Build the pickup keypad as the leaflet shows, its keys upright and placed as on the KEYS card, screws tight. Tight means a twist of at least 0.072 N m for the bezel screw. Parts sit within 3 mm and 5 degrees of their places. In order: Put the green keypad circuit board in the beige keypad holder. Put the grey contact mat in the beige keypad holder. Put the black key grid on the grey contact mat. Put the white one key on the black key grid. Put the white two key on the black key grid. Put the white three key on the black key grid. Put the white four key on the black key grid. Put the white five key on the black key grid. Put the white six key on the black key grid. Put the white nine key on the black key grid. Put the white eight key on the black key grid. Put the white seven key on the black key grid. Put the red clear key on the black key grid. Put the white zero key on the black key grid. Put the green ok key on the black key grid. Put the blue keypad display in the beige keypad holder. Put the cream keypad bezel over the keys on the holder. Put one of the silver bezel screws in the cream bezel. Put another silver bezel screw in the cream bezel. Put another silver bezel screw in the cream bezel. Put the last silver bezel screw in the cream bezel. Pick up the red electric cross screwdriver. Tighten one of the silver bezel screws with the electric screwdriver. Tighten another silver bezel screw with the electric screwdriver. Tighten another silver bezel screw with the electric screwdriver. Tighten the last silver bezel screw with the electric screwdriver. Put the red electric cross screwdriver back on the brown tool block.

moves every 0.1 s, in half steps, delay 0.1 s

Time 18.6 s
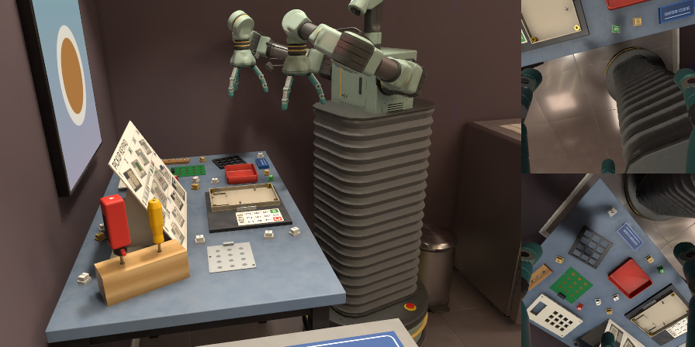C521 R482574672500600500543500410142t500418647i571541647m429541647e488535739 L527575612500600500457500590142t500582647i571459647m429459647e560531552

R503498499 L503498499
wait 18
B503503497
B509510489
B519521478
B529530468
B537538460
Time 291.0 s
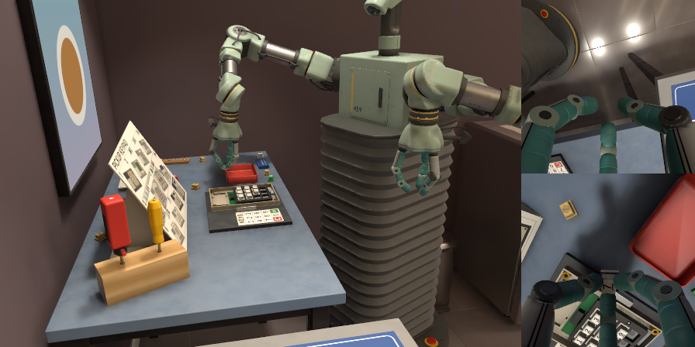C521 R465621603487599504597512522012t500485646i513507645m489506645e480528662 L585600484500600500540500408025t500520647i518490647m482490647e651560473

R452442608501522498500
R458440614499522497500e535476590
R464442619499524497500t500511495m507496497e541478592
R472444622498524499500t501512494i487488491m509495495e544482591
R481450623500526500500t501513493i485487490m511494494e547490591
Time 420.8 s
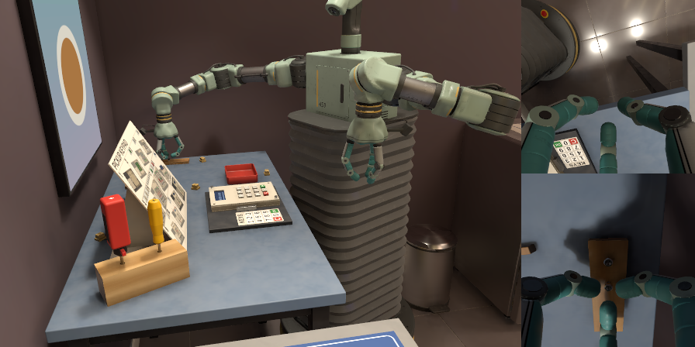C521 R402642677500600500544500590018t500483633i515509632m485509633e459567715 L559600504500600500541500409025t500520647i518490647m482490647e627560493

hold
hold
hold
Rt500504500i497498500m504498500
R502498501t500505500i496497500m504497500
Rt500505500m504497500
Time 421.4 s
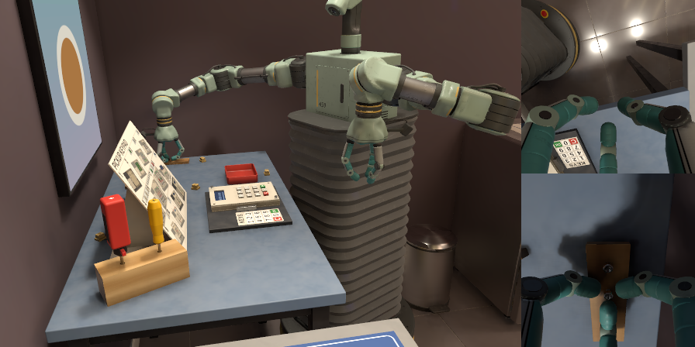C521 R402644677500600500544500590017t500484633i514508632m486508633e459568715 L560599504500600500541500409025t500520647i518490647m482490647e627560493

Rt500505500i496498500m505497500
Rt500505500i496498500m505497500
Rt500505500i496498500m505497500
Rt500501498i498499498m502499498
Rt500501497i497498496m503498496
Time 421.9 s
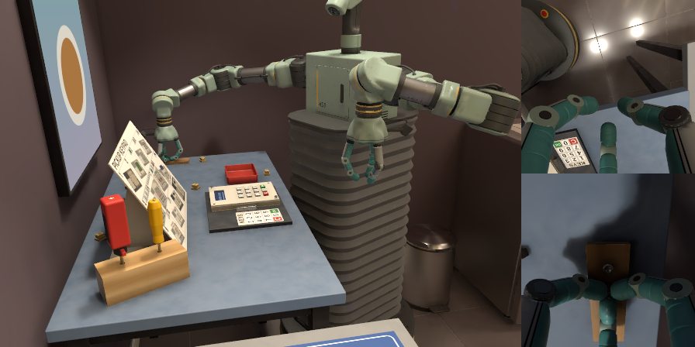C521 R402644677500600500544500590005t500490634i510506634m491505634e459568715 L560599504500600500541500409025t500520647i518490647m482490647e627560493

hold
Ri498499498
Rm502499498
hold
hold
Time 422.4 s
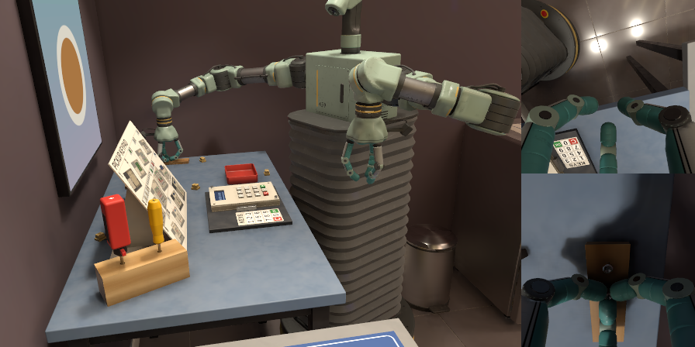C521 R401644677500600500544500590005t500490632i510506632m491505632e459568715 L559600504500600500541500409025t500520647i518490647m482490647e626560493

hold
R502494501
R502478501
R507462497
R524454483
R549460464
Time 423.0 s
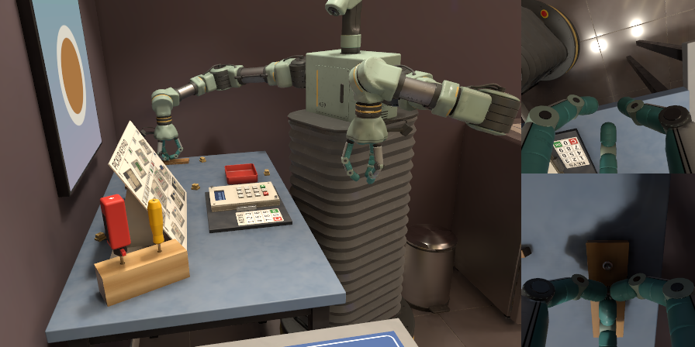C521 R402641677500600500544500590005t500490632i510506632m491505632e460566716 L559599504500600500541500409025t500520647i518490647m482490647e627560493

R578472440
R601482421
R612488412
R617490408
R617492408
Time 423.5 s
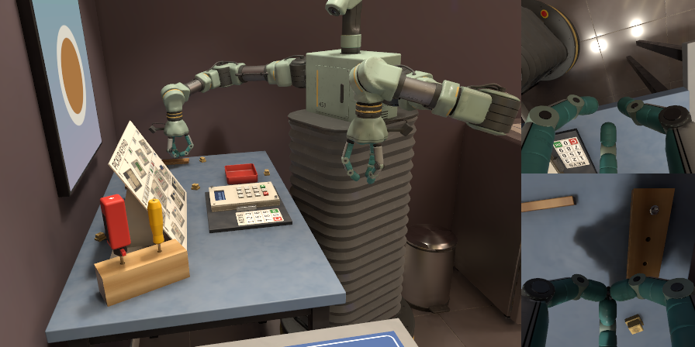C521 R416636665500600501544500590005t500490632i510506632m491505632e461565718 L560599504500600500541500409025t500520647i518490647m482490647e627560493

R615492407498498499500
R617492408
R615492407e473506447
R617492408
R616492410
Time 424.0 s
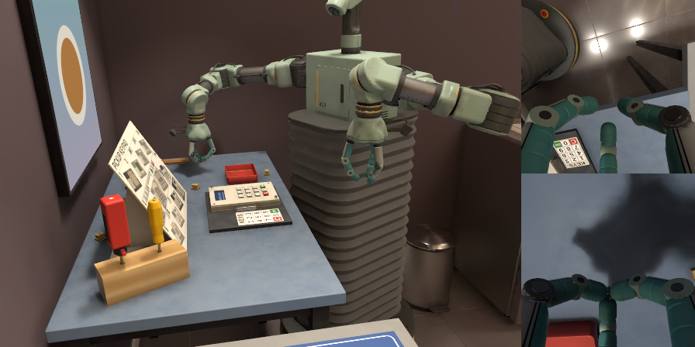C521 R440635645499600500544500590005t500490632i510506632m491505632e458567712 L560600504500600500541500409025t500520647i518490647m482490647e626560493

R616492410
R616492410
R616492410
R616490410
R616490410
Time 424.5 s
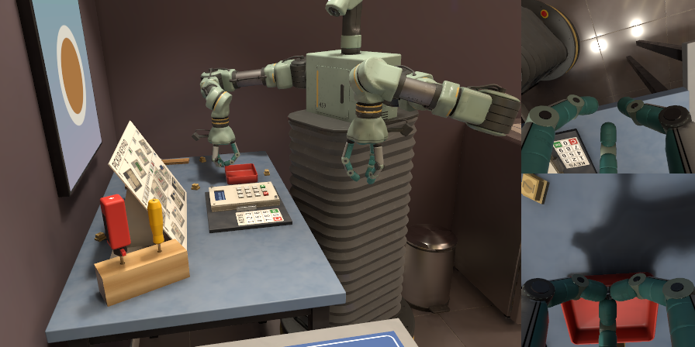C521 R463634625500600500543500590005t500490632i510506632m491505632e451570694 L560600504500600500541500409025t500520647i518490647m482490647e626560493

R614492409
R616492410
R616492410
R611492413
R601496421
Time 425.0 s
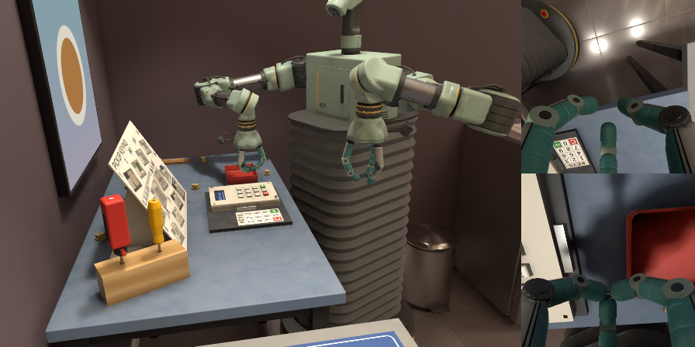C521 R487632605500600500543500590005t500490632i510506632m491505632e449574664 L560600504500600500541500409025t500520647i518490647m482490647e626560493

R573506443
R546516469
R521516488t500501500i498498499
hold
R502502501
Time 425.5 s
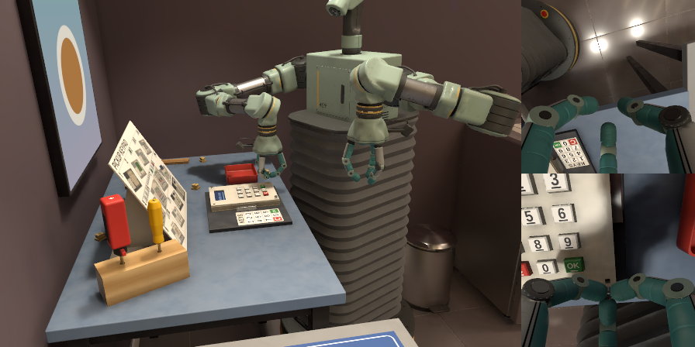C521 R501634593500600501544500590005t500490632i510506632m491505632e453578644 L560600503500600500541500409025t500520647i518490647m482490647e626560493

Rm502500499
hold
hold
hold
hold
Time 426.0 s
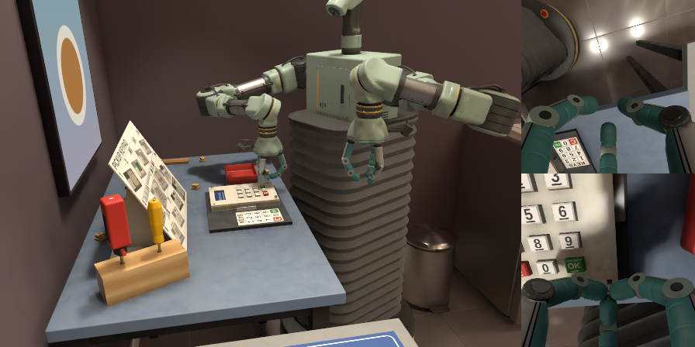C521 R501635593500600500543500590006t500489633i510505632m491506632e453578644 L560600503500600500541500409025t500520647i518490647m482490647e626560493

R498498506
hold
hold
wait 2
R501500503501500496500
R501504503501500491500
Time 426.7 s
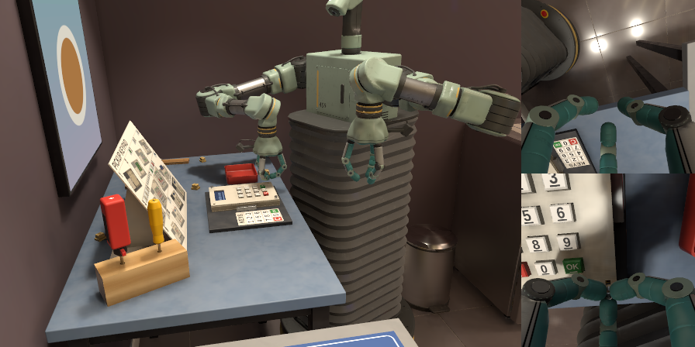C521 R501635593500600500543500590006t500489633i510505632m491506632e453578644 L560600504500600500541500409025t500520647i518490647m482490647e626560493

R498506503501500491500t500502499m501498500
R499508502
R501508503499500497500
R501508503
R501506503
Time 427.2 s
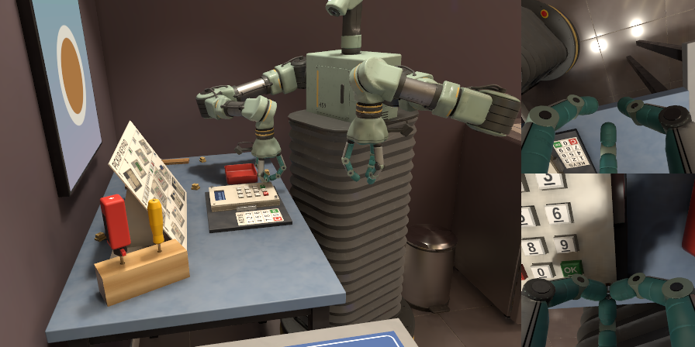C521 R501636593505600501543497590006t500490633i510505632m490505633e453581646 L560600504500600500541500409025t500520647i518490647m482490647e626560493

R499504502
R500504500
R502502501
R503500502i498499499m503499499
R504498505
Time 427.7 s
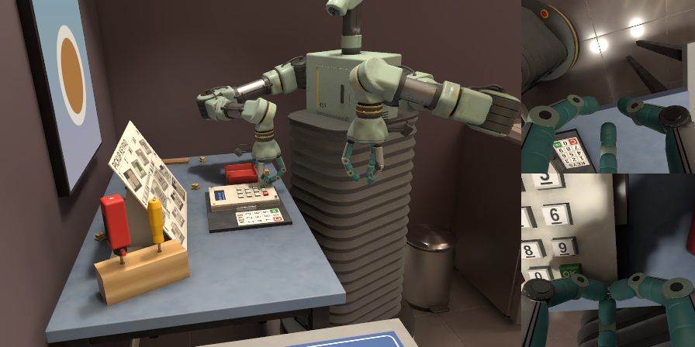C521 R501638593505600501543497590006t500490633i510505632m490505633e453581646 L560600504500600500541500409025t500520647i518490647m482490647e626560493

R503498507
R500498507
R499498504
R499500502
hold
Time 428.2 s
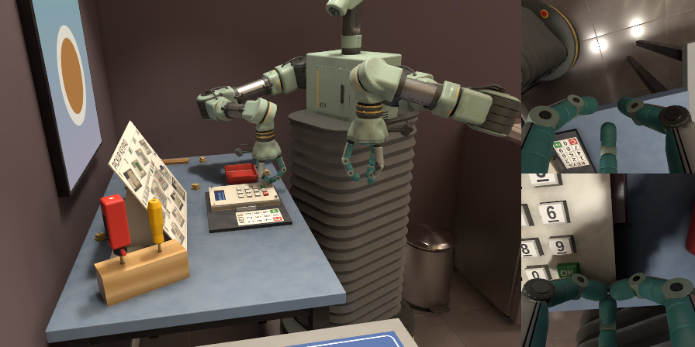C521 R501638594505600501543497590005t500490633i510505632m491505633e453582647 L560600504500600500541500409025t500520647i518490647m482490647e626560493

hold
hold
hold
hold
Rt500501499i499500499m501499498
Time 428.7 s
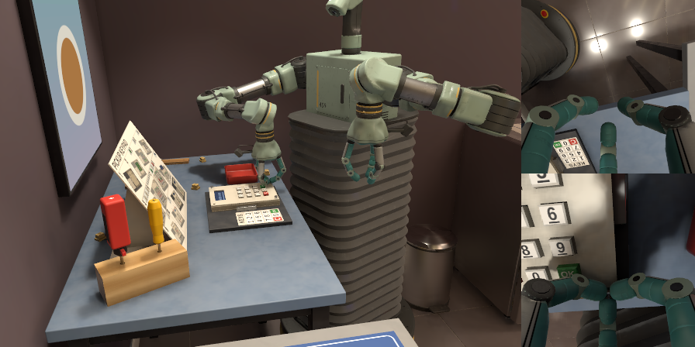C521 R501638593505600501543497590005t500490633i510505632m491505633e453582647 L560600504500600500541500409025t500520647i518490647m482490647e626560493

Rt500501500i499500500m501500500
Rt500498500i501501500m499501500
Rt500497500i503501500m497502500
Rt500495500i504502500m496502500
Rt500494500i505503500m494503500
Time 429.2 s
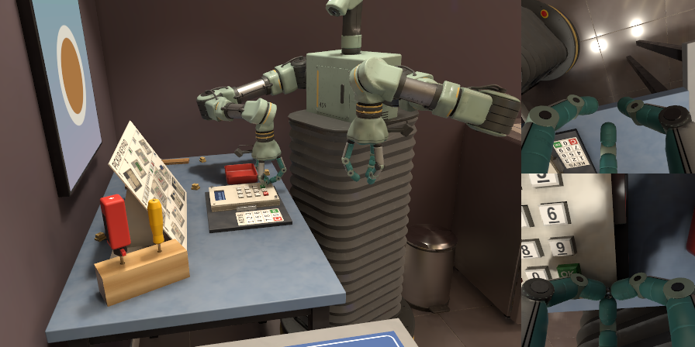C521 R501638593505600501543497590008t500488633i511506632m490506633e453582647 L560600504500600500541500409025t500520647i518490647m482490647e626560493

Ri503502500
Rt500497500m497502499
Rt500498500
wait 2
R501496503t500498501
R501494503
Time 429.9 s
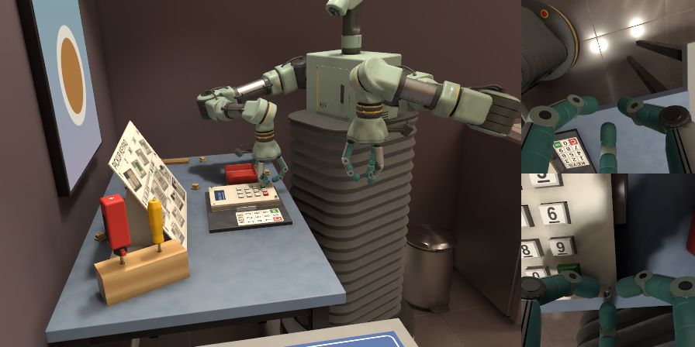C521 R501638593505600501543498590020t500482632i515509632m484509632e453582647 L560600504500600500541500409025t500520647i518490647m482490647e626560493

R501490503
R501486503t500500501
R501480503t500501500
R501480503
R501482503
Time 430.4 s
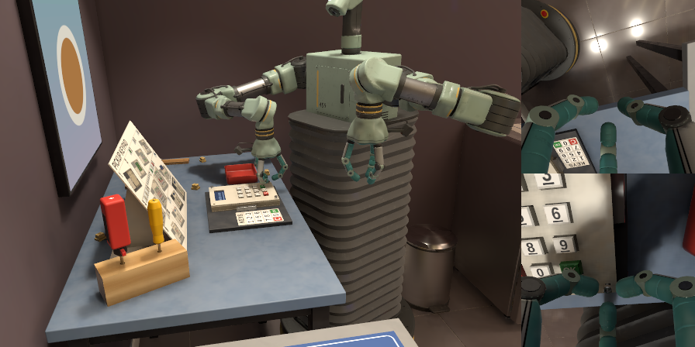C521 R501636593505600501543497590020t500481633i515509632m484509632e453580646 L560600504500600500541500409025t500520647i518490647m482490647e626560493

R502486501
hold
hold
R501498503
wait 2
R493492510t500502499i498499499m502499499 Lt500508500i506496500m493496500
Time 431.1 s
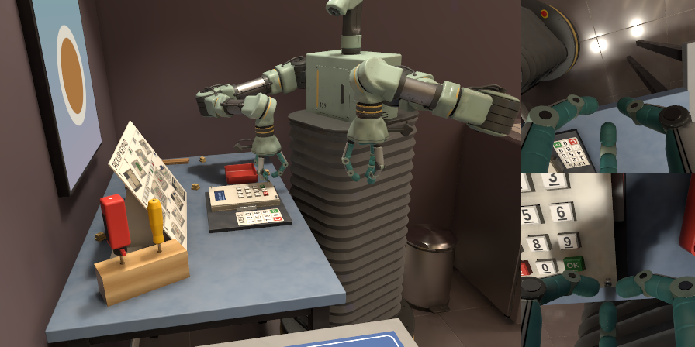C521 R501634593505600501543497590020t500481633i515509632m484509632e453579646 L560600504500600500541500409025t500520647i518490647m482490647e626560493

R480488518i497499499m503499499 Lt500516500i514492500m486492500
R454488539i499500499m501499499 Lt500523500i520488500m480488500
R429494558i501501501m500500501 Lt500518500i517490500m483490500
R406500576499500502500
R396502584t500500501
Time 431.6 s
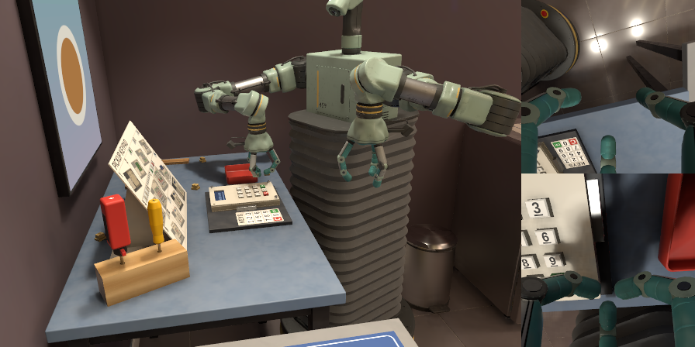C521 R491633601505600500543498590018t500483632i515509632m485508632e449576659 L560600503500600500541500409073t500544647i538478647m462478647e626560493

R389502587
R389502587
R389502587501502503500
R389502587
R389502587
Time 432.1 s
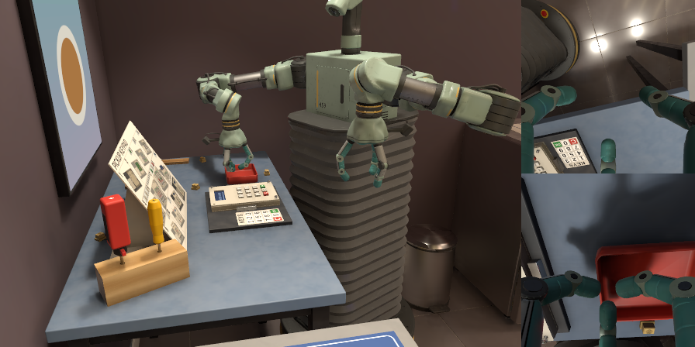C521 R470634617504600500544498590018t500483633i515509633m485509633e449572682 L560600504500600500541500409076t500545647i540477647m460477647e627560493

R388502588501500503500
R388502588
R391502588
R389502587
R391502588501500503500
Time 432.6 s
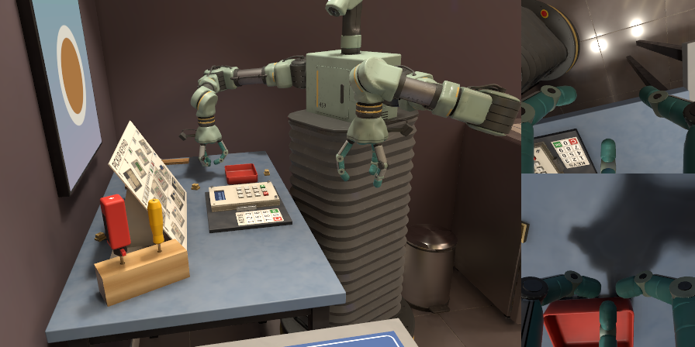C521 R447634635503600500544499590018t500483633i515509633m485509633e454568703 L560600504500600500541500409076t500545647i540477647m460477647e627560493

R389502587
R389502587
R389502587
R389502587
R391502585499500504500
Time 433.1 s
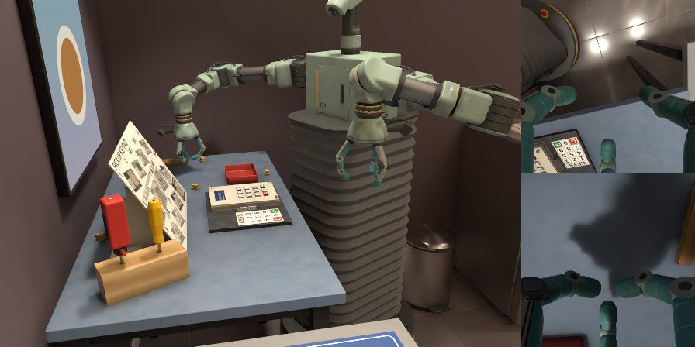C521 R424636654502600500544499590018t500483633i515509633m485509633e458566713 L560600504500600500541500409076t500545647i540477647m460477647e626560493

R391500585
R392500586
R396500584
R412502571
R431500554501500503500
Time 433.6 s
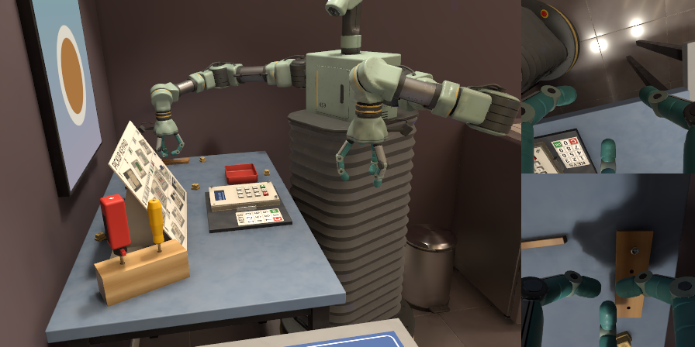C521 R401636672501600500544500590018t500483633i515509633m485509633e458565713 L559599504500600500541500409076t500545647i540477647m460477647e626560493

R459498535
R481498516
hold
hold
hold
hold
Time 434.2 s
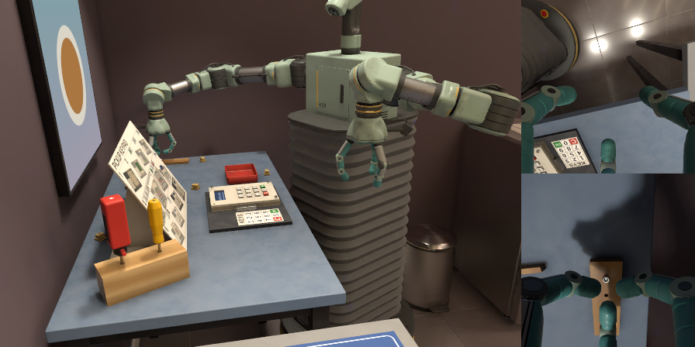C521 R394637677500600500544500590018t500483633i515509633m485509633e456566709 L560599504500600500541500409076t500545647i540477647m460477647e627560493

hold
hold
R504496498
hold
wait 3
R500514500
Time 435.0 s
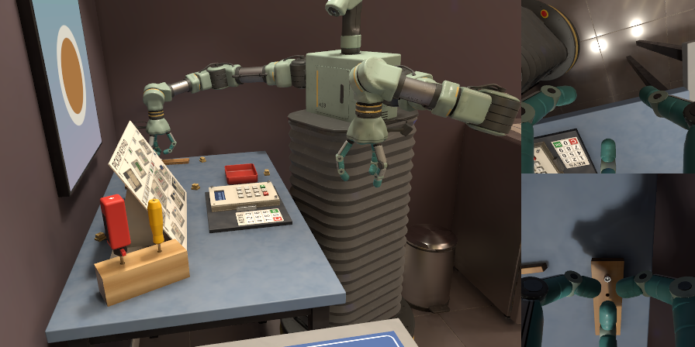C521 R394637677500600500544500590018t500483633i515509633m485509633e456566709 L559599504500600500541500409076t500545647i540477647m460477647e626560493

R500530500
R500540500
R500536500
R503524499
R503510499
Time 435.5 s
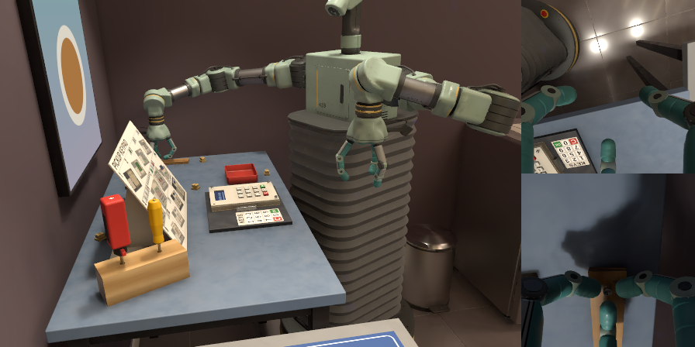C521 R394643677500600500544500590018t500483633i515509633m485509633e456568708 L559600504500600500541500409076t500545647i540477647m460477647e626560493

hold
hold
Rt500505500i496498500m504498500
R502498501i496497500
Rt500505500i496497500m505497500
Rt500505500i496497500m505497500
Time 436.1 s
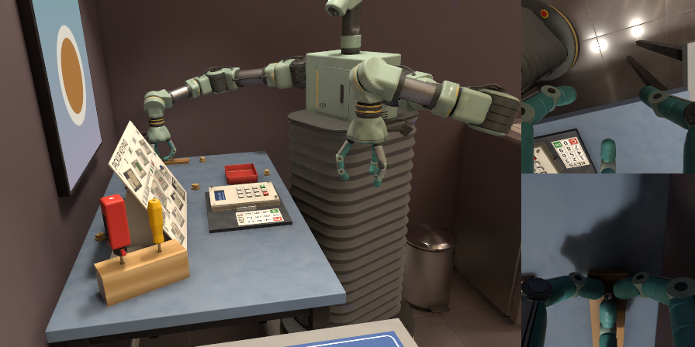C521 R394644677500600500544500590011t500488633i512507633m488507633e456569708 L559599504500600500541500409076t500545647i540477647m460477647e626560493

Rt500505500i495498500m505497500
Rt500500499i498499500m501500500
R502498501t500501498i497499497m503498497
Ri497498497
hold
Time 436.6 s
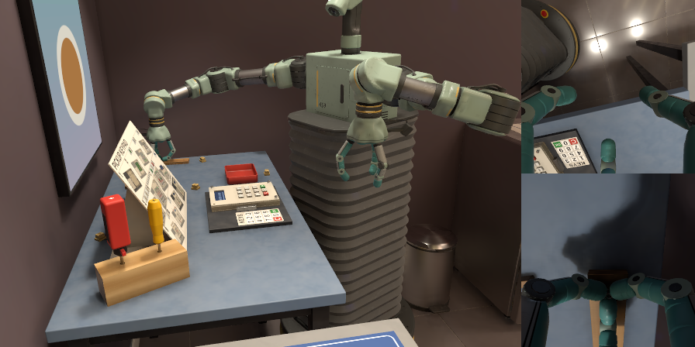C521 R394644677500600500544500590005t500490633i510505633m491505633e456569708 L560600504500600500541500409076t500545647i540477647m460477647e626560493

hold
R502494501m502499499
R502478501
R505462496
R519456479
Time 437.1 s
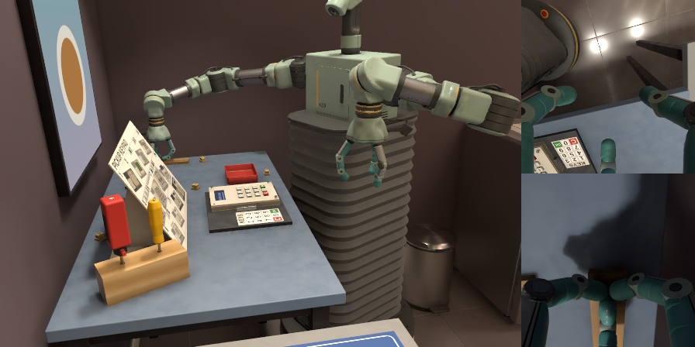C521 R394643677500600500544500590005t500490632i510505632m491505632e456569708 L559600504500600500541500409076t500545647i540477647m460477647e626560493

R541460455
R563472427
R581480407
R590488394
R593490389
